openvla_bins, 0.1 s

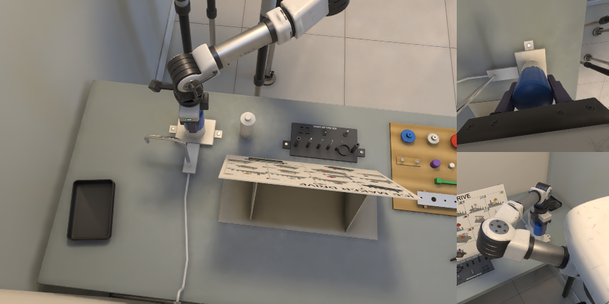R -94 -92 1063, 0 35 93, 2 -93 35, 59. Base. Camera 1901, 0 -36 -93

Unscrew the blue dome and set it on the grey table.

128 128 128 128 113 91 113 128 128 128
